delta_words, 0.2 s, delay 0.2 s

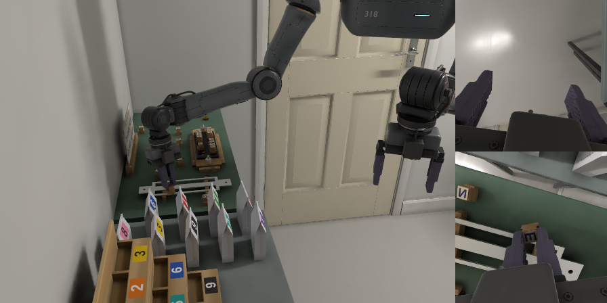R -200 697 1068, 11 98 -17, -83 0 -55, 17. L 359 482 726, 0 100 0, -95 0 30, 94. Base. Camera 773, -1 48 87, 100 2 0

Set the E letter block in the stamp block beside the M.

R right 23 up 11 away 78 cw 45 close 8 L right 0
